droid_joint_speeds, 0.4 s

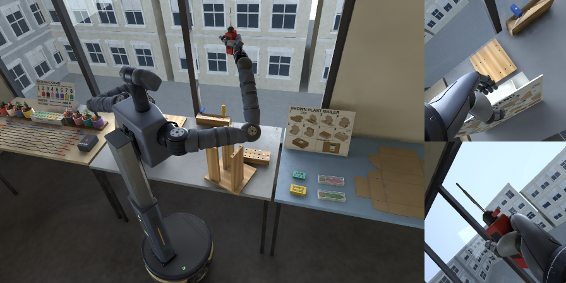R joints 86 38 -43 94 105 -32 69, 548 -48 1657, -15 99 7, 95 13 28, 0, tips 24 33 125, 21 47 113, 6 33 95, -8 32 95, -26 44 104. L joints -49 64 48 121 -107 88 -137, 294 456 1087, -40 -34 -85, -74 -42 52, 50, tips 15 -14 124, 21 -79 125, 4 -79 125, -12 -80 122, -27 -82 109. Torso joints 883. Base. Camera -407 -1061 2225, 46 58 -67, 73 -68 -8

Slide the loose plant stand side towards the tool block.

[0.00, 0.00, 0.00, -0.01, 0.00, 0.00, 0.00, 1.00, 0.000, 0.000, 0.000, 0.000, 0.000, 0.000, 0.000, 0.000, 0.000, 0.000, 0.000, 0.000, 0.000, 0.000, 0.000, 0.09, -0.09, 0.01, 0.06, -0.16, 0.18, -0.09, 0.48, 0.000, 0.000, 0.000, 0.000, 0.000, 0.000, 0.000, 0.000, 0.000, 0.000, 0.000, 0.000, 0.000, 0.000, 0.000, -0.002, 0.000, 0.000, 0.000]
